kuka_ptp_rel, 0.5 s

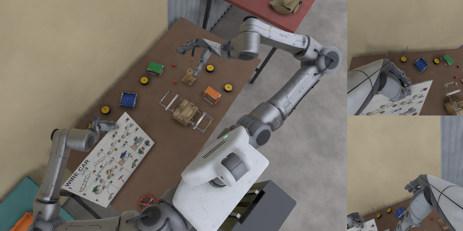R joints -41 97 71 130 -78 50 -98, 421 -262 503, 26 72 -64, 94 -34 0, 104, tips 9 -10 133, 25 112 135, 6 113 135, -11 113 131. L joints 54 61 -43 112 -98 72 -94, 527 102 256, -30 -64 -70, -86 -14 49, 0, tips 17 -42 134, 30 -55 136, 7 -56 134, -12 -55 132. Torso joints 694. Base. Camera 109 153 1204, 25 -28 -93, -72 -70 1

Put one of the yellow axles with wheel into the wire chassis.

R: PTP_REL {A1 -0.04, A2 0.00, A3 -0.08, A4 -0.07, A5 0.02, A6 -0.07, A7 -0.11}
L: PTP_REL {A1 -3.88, A2 5.33, A3 2.52, A4 -1.73, A5 4.53, A6 -1.66, A7 -7.55}
L: SET_thumb({thumb_x 0.0, thumb_y -1.0, thumb_z -0.1})
L: SET_index({index_x -0.9, index_y 0.9, index_z -1.3})
L: SET_middle({middle_x -0.6, middle_y -0.3, middle_z 1.1})
L: SET_ring({ring_x 0.2, ring_y 0.9, ring_z -0.1})
